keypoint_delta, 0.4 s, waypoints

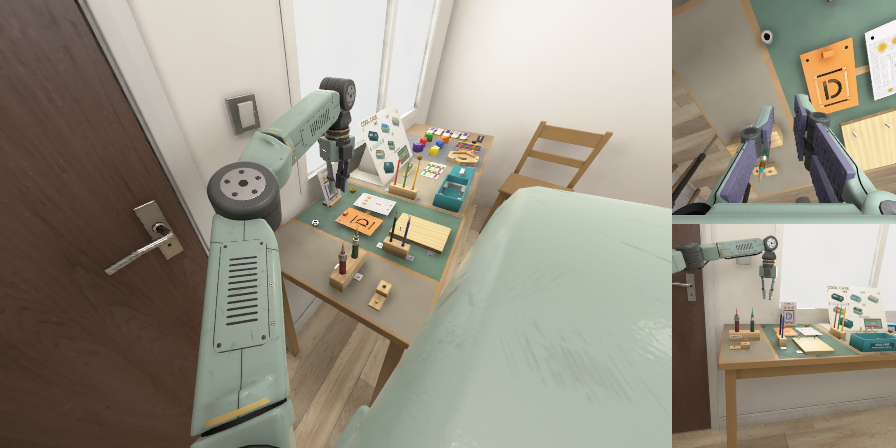R 3 355 615, 0 100 0, 80 0 60, 22. Base. Camera 552, 0 63 77, 100 0 0

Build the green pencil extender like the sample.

R501499500499501499499501499 B550509474
